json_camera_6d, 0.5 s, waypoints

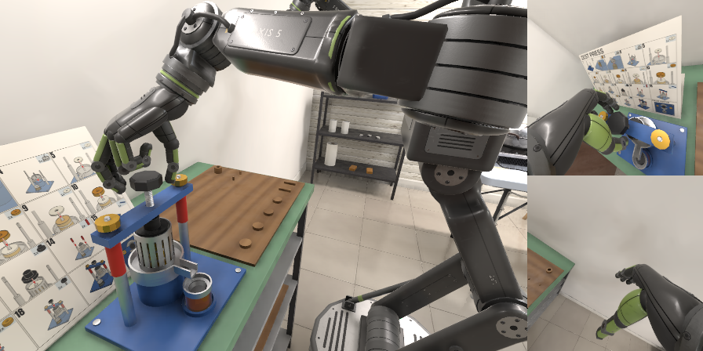R 50 -444 999, -4 91 41, -93 -18 32, 96, tips 15 -12 123, 21 106 124, 4 106 125, -13 107 122, -28 104 102. L -178 5 419, -3 91 41, 92 -13 37, 54, tips 15 -12 124, 24 -81 126, 6 -82 125, -10 -41 65, -21 -40 59. Base. Camera 416, 4 -91 -41
{"right": {"position": [0.050, -0.444, 0.999], "rotation": [-0.367, 0.368, -0.854, -0.930, -0.180, 0.321], "gripper": 0.096, "thumb": [0.015, -0.012, 0.123], "index": [0.021, 0.106, 0.124], "middle": [0.004, 0.106, 0.125], "ring": [-0.013, 0.107, 0.122], "little": [-0.028, 0.104, 0.102]}, "left": {"position": [-0.178, 0.005, 0.419], "rotation": [-0.396, -0.386, 0.833, 0.918, -0.135, 0.374], "gripper": 0.054, "thumb": [0.015, -0.012, 0.124], "index": [0.024, -0.081, 0.126], "middle": [0.006, -0.082, 0.125], "ring": [-0.010, -0.041, 0.065], "little": [-0.021, -0.040, 0.059]}, "base": [0.000, 0.000, 0.000]}

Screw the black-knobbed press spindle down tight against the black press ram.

{"right": {"position": [0.051, -0.444, 0.999], "rotation": [-0.367, 0.368, -0.855, -0.930, -0.180, 0.321], "gripper": 0.096, "thumb": [0.015, -0.012, 0.123], "index": [0.021, 0.106, 0.124], "middle": [0.004, 0.106, 0.125], "ring": [-0.013, 0.107, 0.122], "little": [-0.028, 0.104, 0.102]}, "left": {"position": [-0.204, 0.017, 0.387], "rotation": [-0.396, -0.385, 0.833, 0.918, -0.135, 0.374], "gripper": 0.053, "thumb": [0.014, -0.014, 0.124], "index": [0.024, -0.082, 0.126], "middle": [0.006, -0.083, 0.125], "ring": [-0.010, -0.041, 0.065], "little": [-0.021, -0.039, 0.059]}, "base": [0.000, 0.000, 0.000]}
